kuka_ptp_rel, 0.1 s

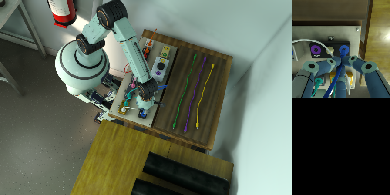R joints 33 11 110 8 48 83, 355 -230 885, 1 0 -100, -51 -86 0, 4, tips 0 -10 147, 9 5 147, -9 4 148. Torso joints 156. Base. Camera 440 -784 2196, -7 43 -90, 95 31 8

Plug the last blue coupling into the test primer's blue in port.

PTP_REL {A1 0.05, A2 0.15, A3 0.16, A4 0.05, A5 -0.30, A6 -0.12}
GRIP(0.9)
